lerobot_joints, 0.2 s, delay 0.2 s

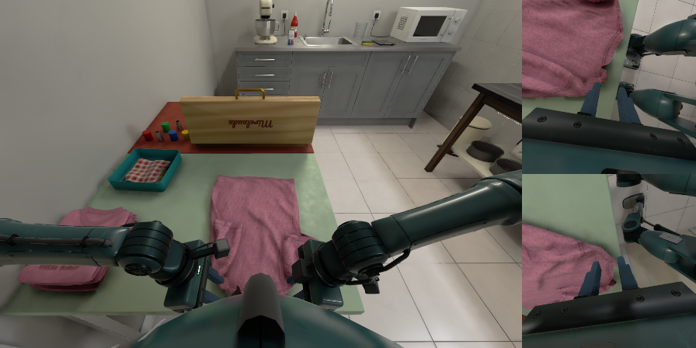R joints 87 42 -120 137 -121 50 12, 260 -71 868, 0 36 -93, -100 0 0, 29. L joints 67 53 -99 139 60 -62 -2, 261 96 866, 1 -36 -93, -100 -1 -1, 30. Torso joints 415. Base. Head 0 43. Camera 112 0 1349, 73 0 -68, 0 -100 0
{"right_j1.pos": 87.3, "right_j2.pos": 42.5, "right_j3.pos": -120.0, "right_j4.pos": 137.3, "right_j5.pos": -120.6, "right_j6.pos": 49.9, "right_j7.pos": 12.4, "right_grip.pos": 27, "left_j1.pos": 66.5, "left_j2.pos": 53.5, "left_j3.pos": -98.9, "left_j4.pos": 138.7, "left_j5.pos": 59.9, "left_j6.pos": -61.8, "left_j7.pos": -1.5, "left_grip.pos": 27, "t1.pos": 415.5, "forward.pos": 0.0, "left.pos": 0.0, "turn_left.pos": 0.0, "pan.pos": -0.1, "tilt.pos": 43.1}

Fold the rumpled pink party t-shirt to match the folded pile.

{"right_j1.pos": 95.5, "right_j2.pos": 42.4, "right_j3.pos": -120.2, "right_j4.pos": 138.5, "right_j5.pos": -110.0, "right_j6.pos": 51.7, "right_j7.pos": 4.0, "right_grip.pos": 29, "left_j1.pos": 70.9, "left_j2.pos": 54.0, "left_j3.pos": -95.9, "left_j4.pos": 140.5, "left_j5.pos": 66.5, "left_j6.pos": -67.1, "left_j7.pos": 4.1, "left_grip.pos": 27, "t1.pos": 414.6, "forward.pos": -0.2, "left.pos": 0.0, "turn_left.pos": 0.0, "pan.pos": -0.1, "tilt.pos": 43.1}
